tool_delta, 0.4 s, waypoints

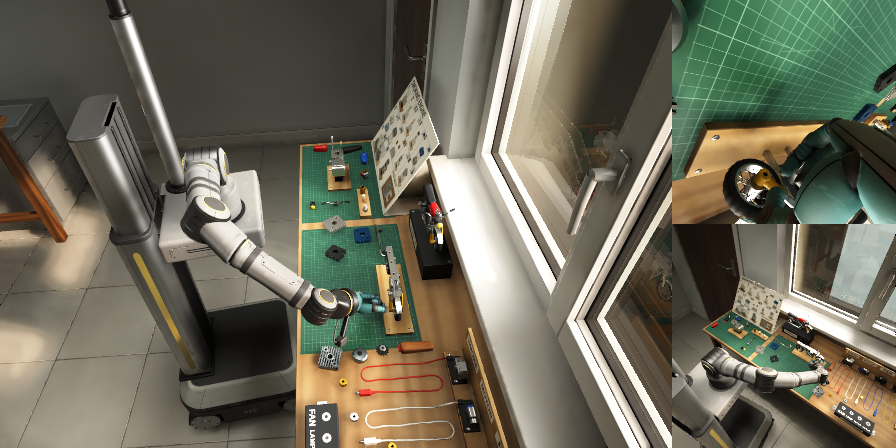R 79 928 694, 96 29 4, -20 54 82, 7, tips 15 26 90, 15 53 92, 6 37 62. Base. Camera 998, -3 68 73, 100 5 0

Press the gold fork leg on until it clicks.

R503489493492485472501t500500500i500500500m500500500
